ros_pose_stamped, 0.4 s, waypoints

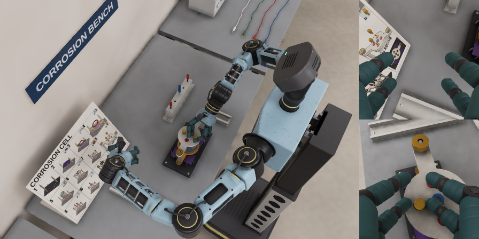R 328 135 1023, 12 69 -71, 99 -16 0, 16, tips 19 -17 131, 19 16 131, -19 17 130, -19 -18 131. L 512 363 1070, 29 -60 -74, -90 -43 0, 59, tips 19 38 131, 19 -38 131, -19 -38 131, -19 37 131. Base. Camera 49 750 2329, 25 -43 -87, -84 -54 3
right_pose: {position: {x: 0.3282, y: 0.1353, z: 1.0233}, orientation: {x: -0.706, y: -0.598, z: -0.290, w: 0.245}}
right_gripper: {position: 0.0162}
right_thumb: {thumb_x: 0.0185, thumb_y: -0.0168, thumb_z: 0.1309}
right_index: {index_x: 0.0186, index_y: 0.0156, index_z: 0.1306}
right_middle: {middle_x: -0.0186, middle_y: 0.0168, middle_z: 0.1305}
right_ring: {ring_x: -0.0186, ring_y: -0.0176, ring_z: 0.1310}
left_pose: {position: {x: 0.5117, y: 0.3635, z: 1.0703}, orientation: {x: 0.788, y: -0.500, z: 0.303, w: 0.191}}
left_gripper: {position: 0.0594}
left_thumb: {thumb_x: 0.0189, thumb_y: 0.0380, thumb_z: 0.1312}
left_index: {index_x: 0.0186, index_y: -0.0376, index_z: 0.1310}
left_middle: {middle_x: -0.0186, middle_y: -0.0377, middle_z: 0.1311}
left_ring: {ring_x: -0.0186, ring_y: 0.0375, ring_z: 0.1310}
base: {forward: 0.0000, left: 0.0000, turn_left: 0.000}

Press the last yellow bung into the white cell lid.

right_pose: {position: {x: 0.3287, y: 0.1345, z: 1.0394}, orientation: {x: -0.706, y: -0.598, z: -0.291, w: 0.245}}
right_gripper: {position: 0.0207}
right_thumb: {thumb_x: 0.0184, thumb_y: -0.0182, thumb_z: 0.1311}
right_index: {index_x: 0.0186, index_y: 0.0185, index_z: 0.1307}
right_middle: {middle_x: -0.0186, middle_y: 0.0203, middle_z: 0.1306}
right_ring: {ring_x: -0.0186, ring_y: -0.0193, ring_z: 0.1310}
left_pose: {position: {x: 0.5117, y: 0.3634, z: 1.0705}, orientation: {x: 0.788, y: -0.500, z: 0.303, w: 0.191}}
left_gripper: {position: 0.0595}
left_thumb: {thumb_x: 0.0189, thumb_y: 0.0382, thumb_z: 0.1312}
left_index: {index_x: 0.0186, index_y: -0.0378, index_z: 0.1307}
left_middle: {middle_x: -0.0186, middle_y: -0.0384, middle_z: 0.1310}
left_ring: {ring_x: -0.0186, ring_y: 0.0378, ring_z: 0.1310}
base: {forward: -0.0001, left: 0.0001, turn_left: 0.000}
